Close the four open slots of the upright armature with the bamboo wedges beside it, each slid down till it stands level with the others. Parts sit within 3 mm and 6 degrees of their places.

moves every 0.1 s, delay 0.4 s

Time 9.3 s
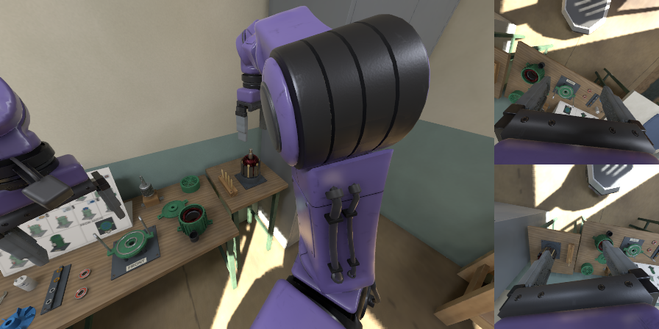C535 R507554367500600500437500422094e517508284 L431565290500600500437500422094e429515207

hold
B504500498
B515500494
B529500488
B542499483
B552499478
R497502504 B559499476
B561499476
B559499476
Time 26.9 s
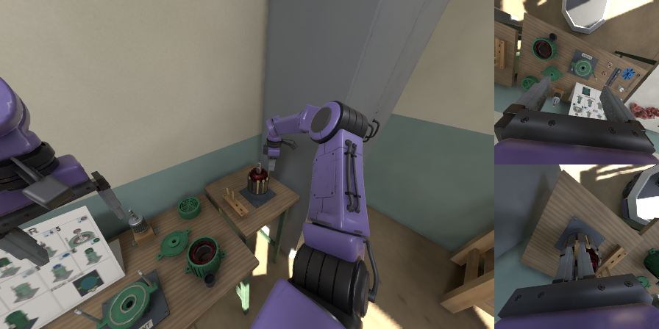C535 R531623411499600500490500401011e551535336 L431565290500600500437500422094e429515207

R500511499
R500506500
hold
hold
hold
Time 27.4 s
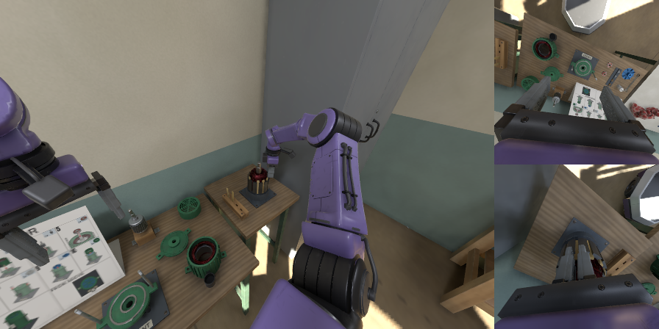C535 R531633411499600500490500401011e551539339 L431565290500600500437500422094e429515207

R500500500500500500510
R500500500500500500505
hold
hold
hold
hold
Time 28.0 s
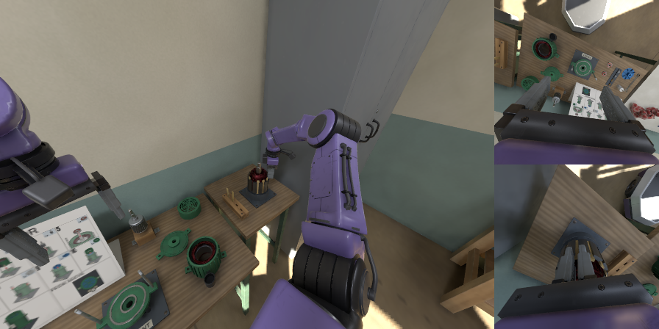C535 R531634411499600500490500401019e551540339 L431565290500600500437500422094e429515207

R500496499
R501489499
R501481498
R501473496
R492471487500496500508
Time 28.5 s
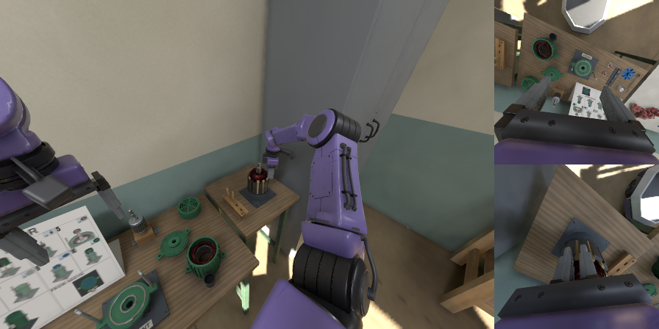C535 R531634411499600500490500401016e551540339 L431565290500600500437500422094e429515207

R479475475500490501500e498476482
R462483465500481501500
R448493459500472501500
R437503462499466501500
R431511470499462502500
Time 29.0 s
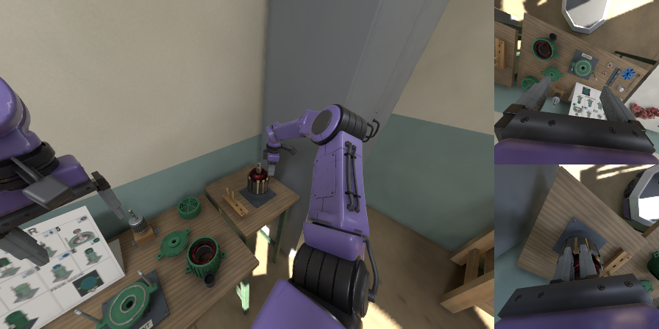C535 R531627410499600500490500400021e552536336 L431565290500600500437500422094e429515206

R429518480499462502500
R430524490499464502500
R438529496499470502500
R450532500499478502500
R467530501499487502500
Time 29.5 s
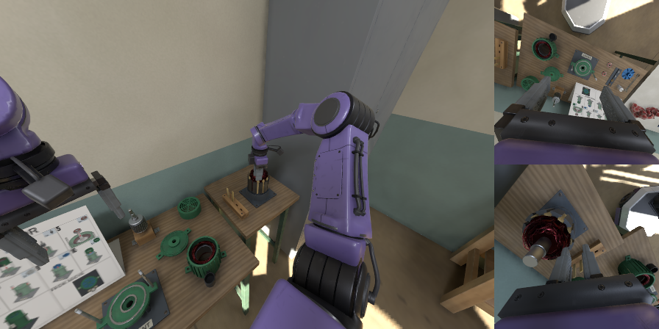C535 R511624397498600500526500404024e548530332 L431564290500600500437500422094e429515207

R482525501
R493518500
hold
R499504500
hold
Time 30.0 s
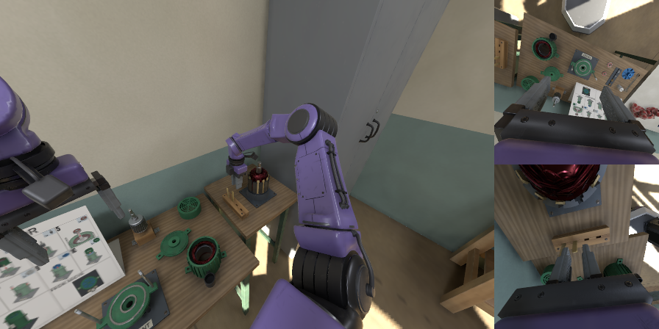C535 R488634394497600497561499421024e537538340 L431565290500600500437500422094e430515206

hold
hold
hold
R500505500
R500510499e495502501
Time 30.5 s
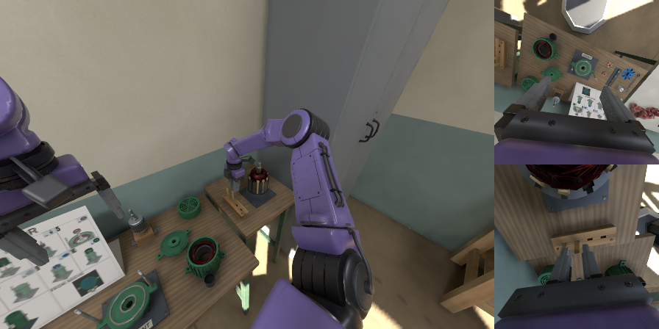C535 R486639394496600496563500422024e535541341 L431564290500600500437500422094e429515207

R499513499
R499513500
R499510500
R500507500
hold
R500501499500500500476
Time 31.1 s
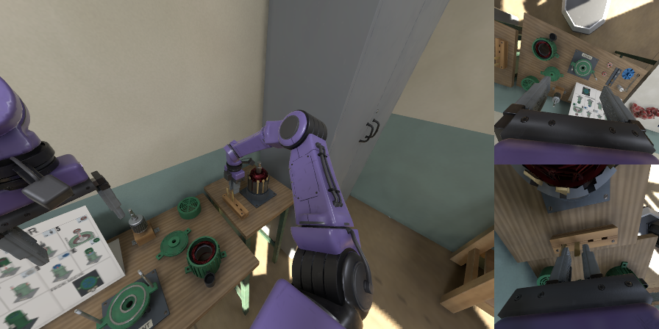C535 R486642394496600496562500422024e534542342 L431565290500600500437500422094e429515207

hold
hold
R500500500
R500499500
R501491500
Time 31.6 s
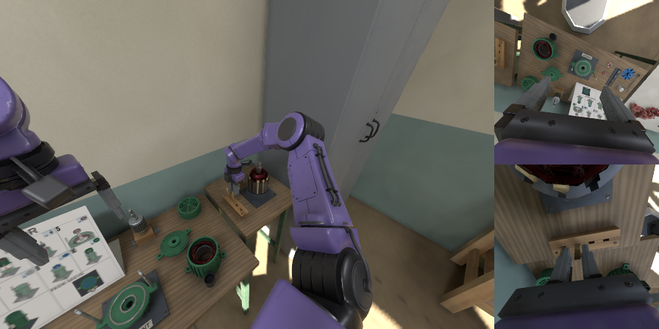C535 R486644394496600496562500422022e533543342 L431565290500600500437500422094e429515207

R501480501
R502460502500499500500
R503442504
R506428509501497499500
R510421516501495499500
R516421526501493499500
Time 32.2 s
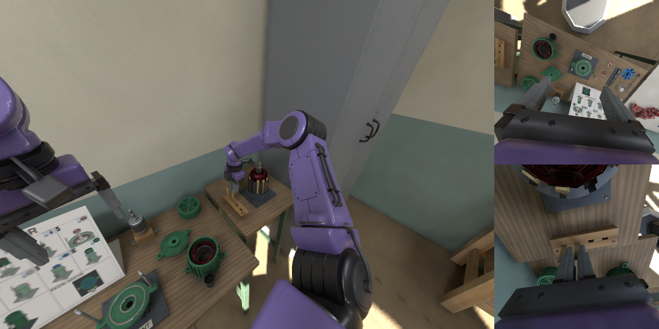C535 R486641394496600496562500422011e534542342 L431565290500600500437500422094e429515206

R522425536501491499500e495492494
R530434545501490498500
R539445551501490498500
R551461551501490498500
R563479547501490499500
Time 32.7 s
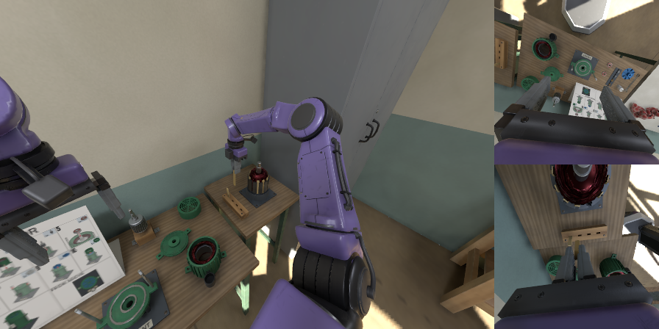C535 R490613400496600498567501426011e538533337 L431565290500600500437500422094e429515207

R569504538501491499500
R568524528501492499500
R553540518501494499500
R535545510501496499500
R518540504
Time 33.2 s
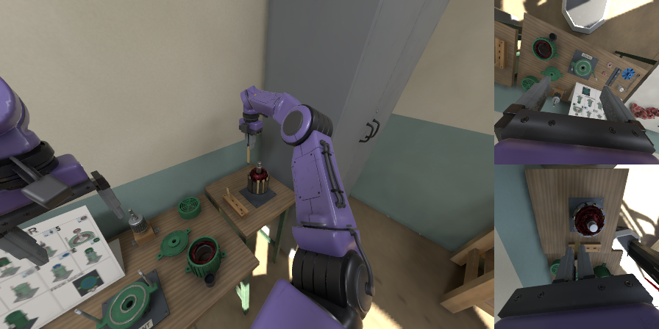C535 R508595419498600498577500436011e536538340 L431564290500600500437500422094e430515207

R507530501
R502517500
hold
hold
hold
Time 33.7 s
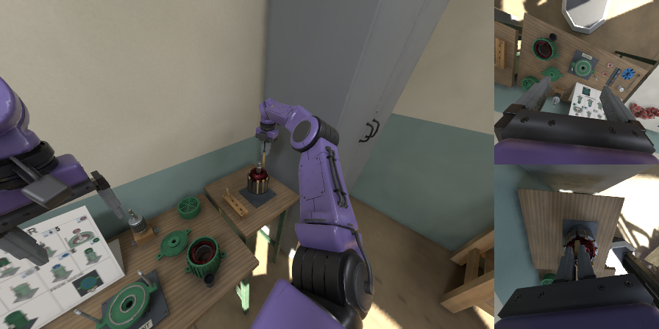C535 R525609425499600499581500441011e543546344 L431564290500600500437500422094e429515206

hold
R500501500
R500503500
R500504500
R500505500
R500506500e499500500
R500508500e498500500
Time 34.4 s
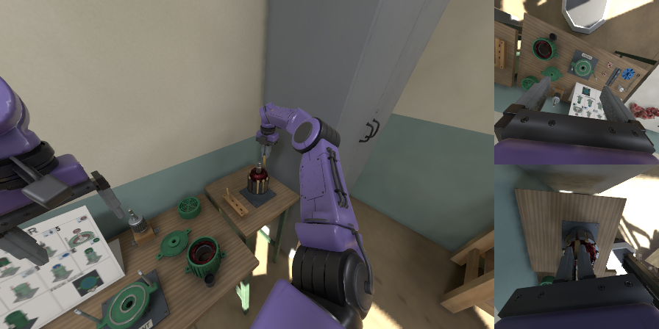C535 R525612425500600499581500441011e545547344 L431564290500600500437500422094e429515207

R500511499
R499516499
R500523500
R500529500
R500532500
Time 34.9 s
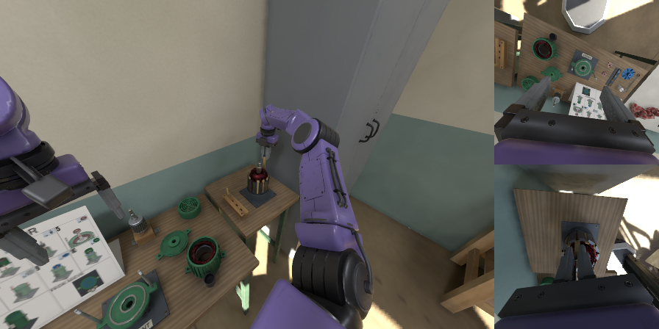C535 R525615425500600499581500441011e544548344 L431565290500600500437500422094e429515207

R500532499
R500528499
R500523499
R500517500
R500511500
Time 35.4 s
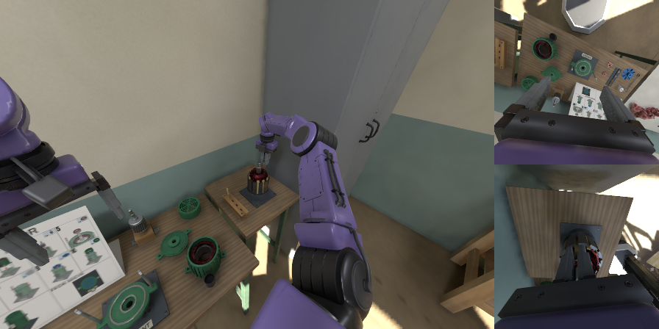C535 R525624425500600499581500441011e545551346 L431565290500600500437500422094e429515207

R500506500
hold
hold
hold
R500500500500500500510
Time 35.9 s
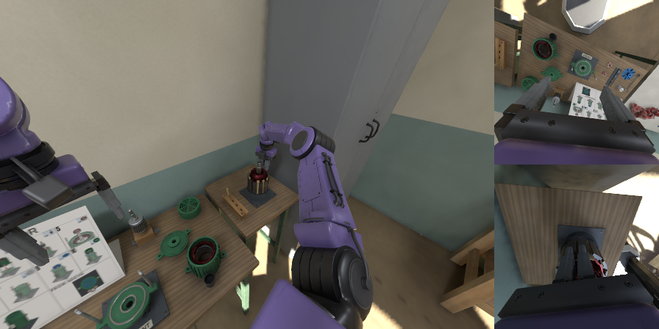C535 R525633425500600499581500441011e545554347 L431565290500600500437500422094e429515207

R500500500500500500505
hold
hold
hold
hold
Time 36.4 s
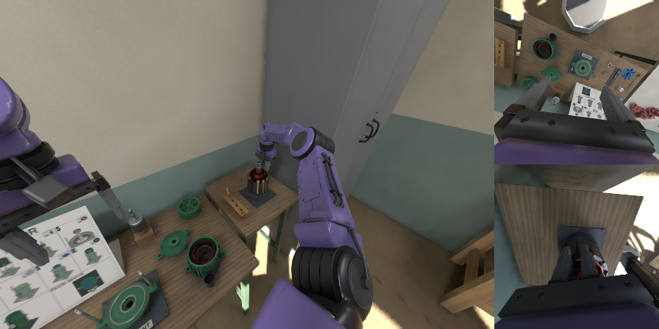C535 R525634425500600499581500441019e545555347 L431565290500600500437500422094e429515207

R500495500
R501488501
R498477502500498500508
R493466502500495500500
R482463500500485500500
R467466497500470500500
R457475493500455500500
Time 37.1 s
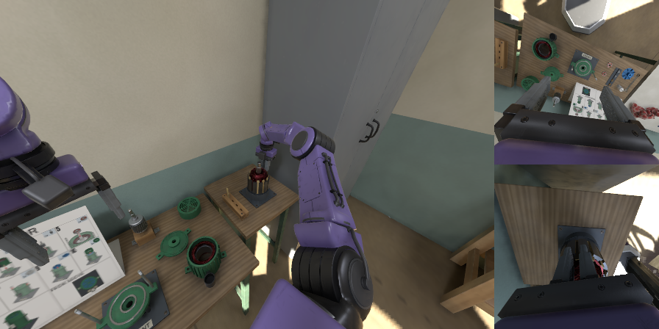C535 R525633425499600499581500441016e545554347 L431565290500600500437500422094e429515207

R455483491499446500500e478494498
R456490488499441500500e480494498
R458494487499440500500e482495498
R460498484499439500500e486495498
R461500482499438500500e489495497
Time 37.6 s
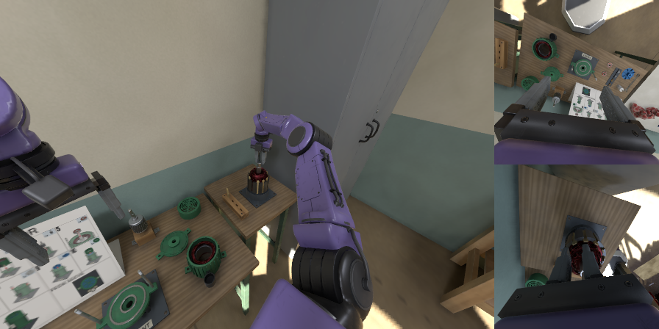C535 R517620425500600499594500465024e541550346 L431565290500600500437500422094e429515207

R463502479499438500500e492494497
R464504477499438500500e494493496
R466506475500439500500e496491496
R468508473500439500500e498491496
R470510472500439499500e500494497
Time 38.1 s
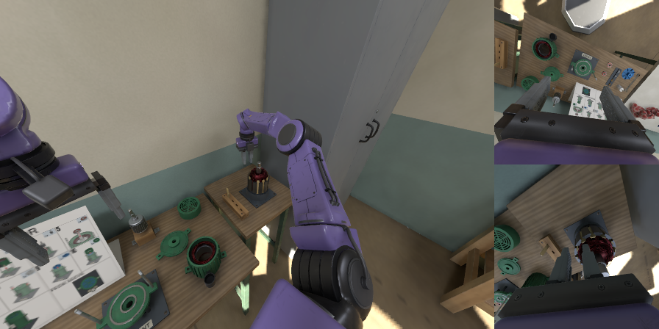C535 R500618419501600498590500544024e534548345 L431565290500600500437500422094e429515207

R471513471500438499500e501496498
R473518471500438499500e501498499
R474524470500439500500
R477531472500445500500
R481538477500456500500
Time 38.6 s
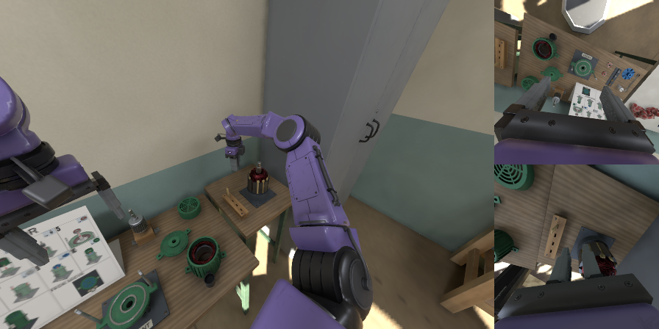C535 R487620410503600500526500597024e532545344 L431565290500600500437500422094e429515207

R487538484499470500500
R493532491499483500500
R497521496
R500512498
hold
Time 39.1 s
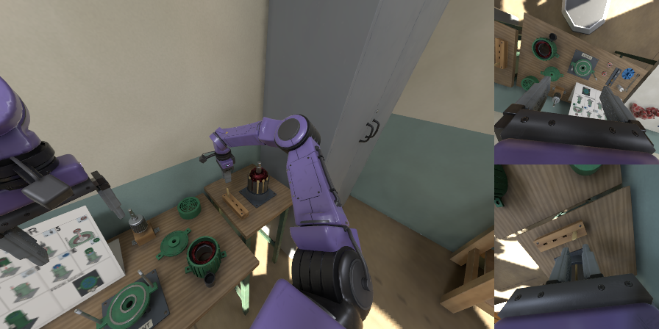C535 R477630399504600503449499586024e533546344 L431564290500600500437500422094e429515207

hold
hold
hold
R500505500
R501509501
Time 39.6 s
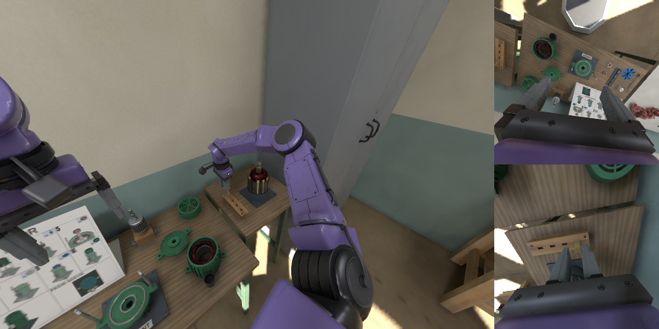C535 R475639396503600502437500578024e532549345 L431565290500600500437500422094e429515207

R501513501
R501512501
R500510500
R500507500
hold
R500501500501500500476
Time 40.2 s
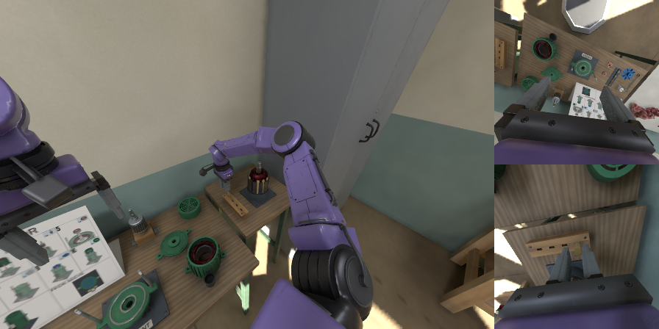C535 R475641397503600502437500578024e531550346 L431565290500600500437500422094e429515207

hold
hold
hold
R500499499
R500492499
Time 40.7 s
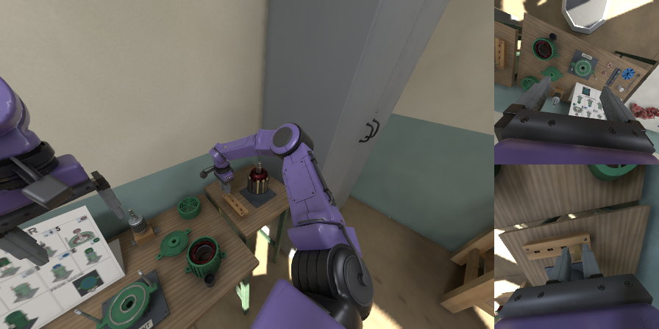C535 R475644397503600503437500578019e531552346 L431565290500600500437500422094e429515207

R500481499
R500461499500499500500
R503443499499498500500e510474489
R513431500499494500500e519470486
R527428502498490501500e529471484
R545435505498486501500
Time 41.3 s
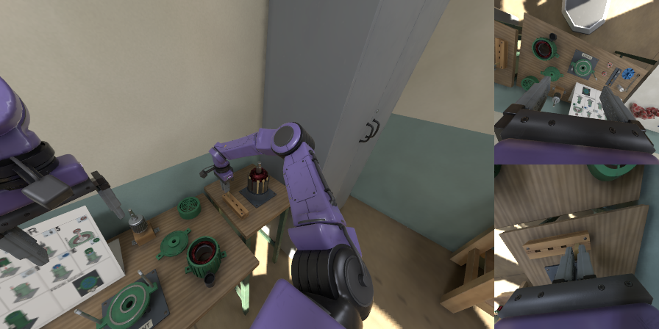C535 R475642396503600503437499578011e532551346 L431565290500600500437500422094e429515206

R559447507497485501500
R566464509497485501500
R565479509497487501500
R553494507498491500500
R539504505499494500500
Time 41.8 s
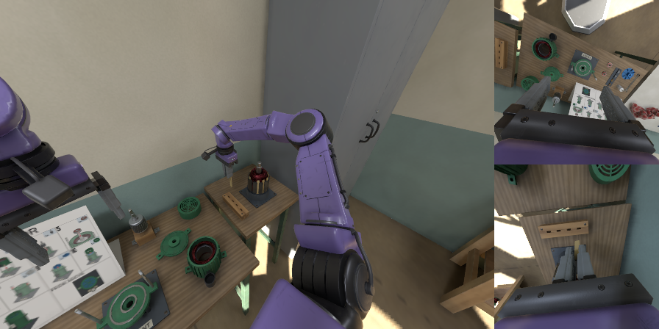C535 R482618397502600503430499572011e541540341 L431565290500600500437500422094e430515207

R523512503
R511514502
R504512501
hold
hold
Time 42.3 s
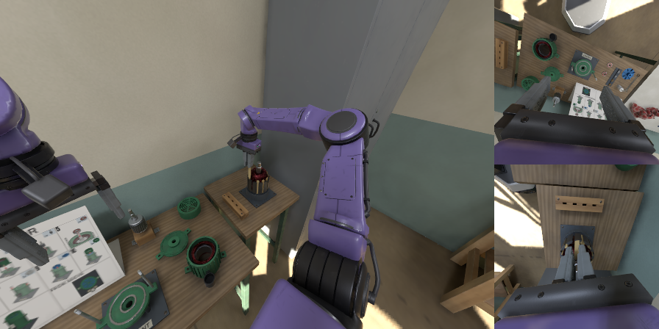C535 R504609400499600500420500560011e558540337 L431564290500600500437500422094e429515207

hold
hold
R500501500
R501502500
R501504500
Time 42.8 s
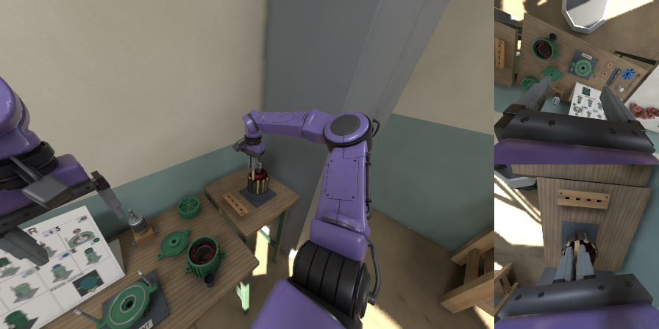C535 R507612401500600500419500559011e560542337 L431565290500600500437500422094e429515206

R500505500
R500506500
R500508500
R500511500
R500516499
R500523499
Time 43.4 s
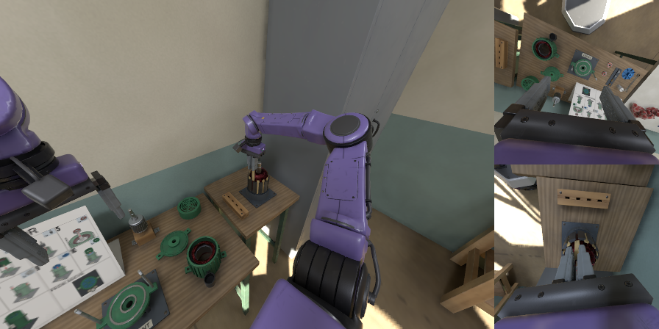C535 R508614401500600500419500559011e560542337 L431564290500600500437500422094e429515207

R500529500
R500532500
R500532500
R500529500
R500523499
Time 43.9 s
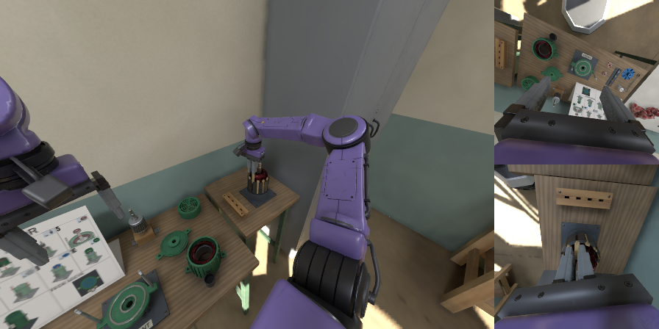C535 R508619401500600500419500559011e560544338 L431564290500600500437500422094e429515207

R500516500
R500511499
R500506500
hold
hold
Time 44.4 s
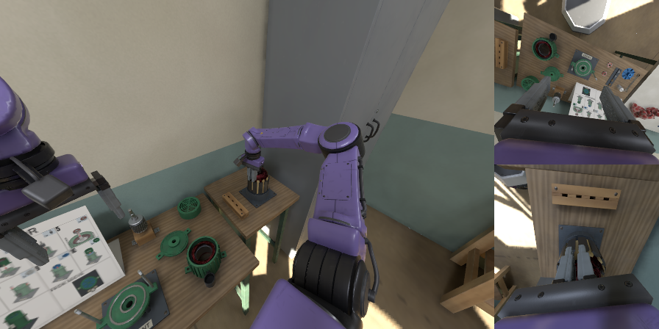C535 R508631401500600500419500559011e560549341 L431564290500600500437500422094e429515206

hold
R500500500500500500510
R500500500500500500505
R500499500
R499493499e498493498
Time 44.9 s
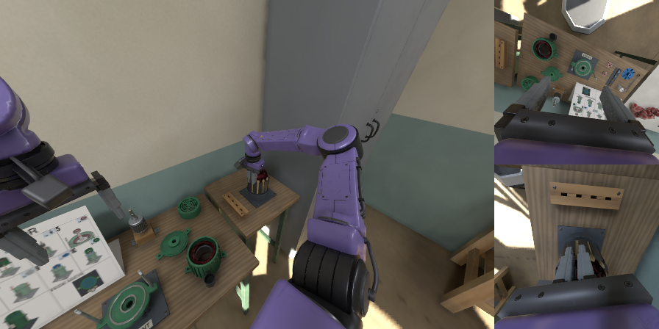C535 R508634401500600500419500559011e560551342 L431564290500600500437500422094e429515207

R499483497500500500540
R499465494500500500540
R501448490500500500540
R505432485501500499540e504464478
R501493492501500500500
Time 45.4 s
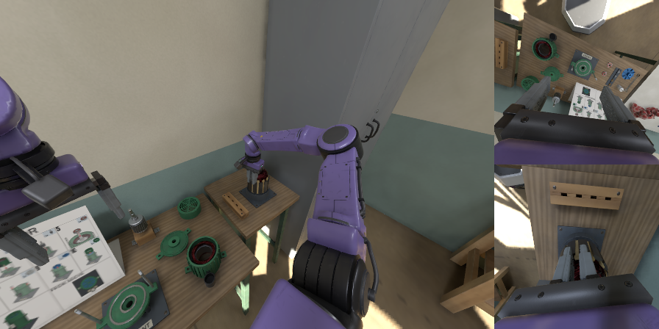C535 R508633401499600500419500559016e560550342 L431565290500600500437500422094e429515207

hold
hold
hold
hold
hold
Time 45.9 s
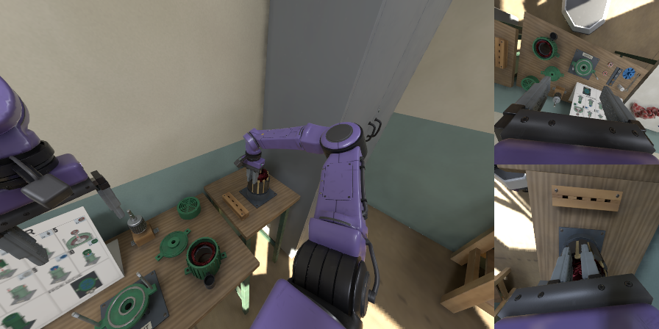C535 R508632398499600497419501559020e562549338 L431565290500600499437499422094e430515204

R501496496501500500470
hold
R499503503 L499501503
hold
R499495499
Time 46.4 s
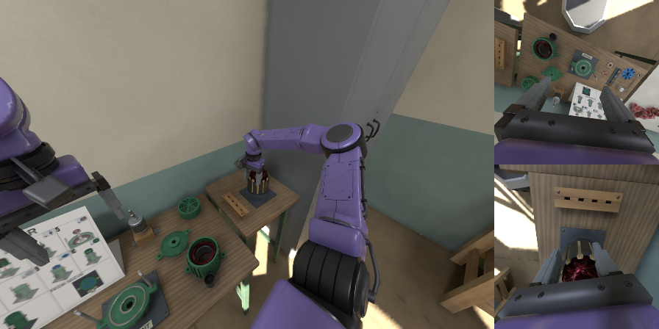C535 R508631399499600498419500559059e562549340 L431565290500600500437500422094e429515207

R499487497 L500499497
R499474495
R499459492500500500503
R500452489e502473483
R503454484e485451473
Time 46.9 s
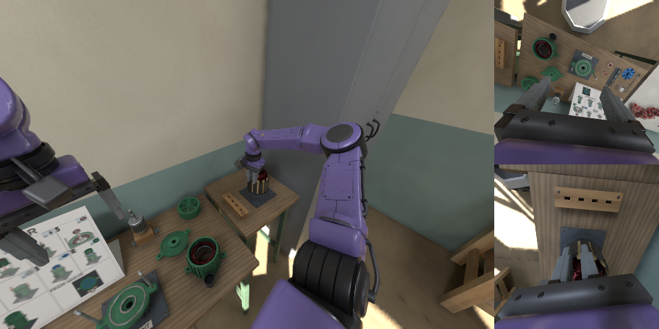C535 R508631399499600498419500559020e562549340 L431565290500600500437500422094e429515206

R506459482e468437464
R509462482e458434458
R510463482e454441455
R511464483500501500540e455451455
R509470486500501500540e463465463 L501500501
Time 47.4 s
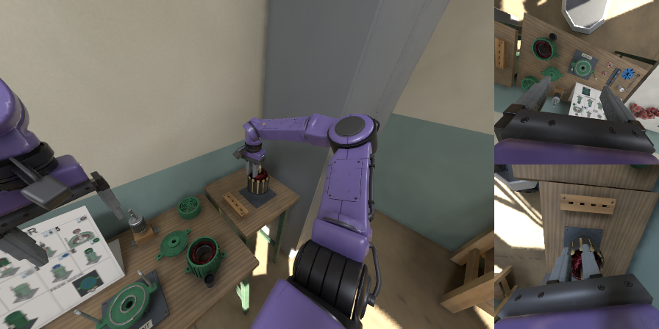C535 R507617395498600498419500558023e562540335 L431565290500600500437500422094e429515206

R507477490500501500540e474479474
R503487494500500500531e485490486
hold
L499500500
hold
